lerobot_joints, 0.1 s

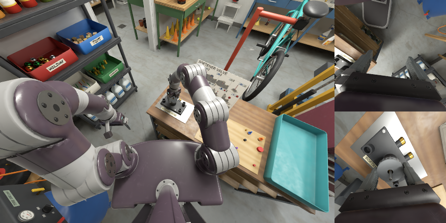R joints -15 55 17 70 0 37 164, 530 -66 110, 0 0 -100, 50 -87 0, 68. L joints 19 -19 32 137 0 30 -19, 236 248 280, 0 0 -100, 0 100 0, 94. Torso joints 850. Base. Camera 8 -1 857, 48 -1 -88, -3 -100 0
{"right_j1.pos": -14.6, "right_j2.pos": 55.5, "right_j3.pos": 17.1, "right_j4.pos": 70.0, "right_j5.pos": 0.2, "right_j6.pos": 37.4, "right_j7.pos": 164.5, "right_grip.pos": 72, "left_j1.pos": 18.7, "left_j2.pos": -18.9, "left_j3.pos": 31.7, "left_j4.pos": 136.9, "left_j5.pos": 0.1, "left_j6.pos": 30.3, "left_j7.pos": -18.8, "left_grip.pos": 100, "t1.pos": 849.9, "forward.pos": 0.0, "left.pos": 0.0, "turn_left.pos": 0.0}

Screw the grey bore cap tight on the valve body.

{"right_j1.pos": -14.4, "right_j2.pos": 55.3, "right_j3.pos": 17.1, "right_j4.pos": 70.1, "right_j5.pos": 0.9, "right_j6.pos": 37.4, "right_j7.pos": 163.7, "right_grip.pos": 85, "left_j1.pos": 18.8, "left_j2.pos": -19.0, "left_j3.pos": 31.7, "left_j4.pos": 137.0, "left_j5.pos": 0.1, "left_j6.pos": 30.3, "left_j7.pos": -18.9, "left_grip.pos": 100, "t1.pos": 850.0, "forward.pos": 0.0, "left.pos": 0.0, "turn_left.pos": 0.0}
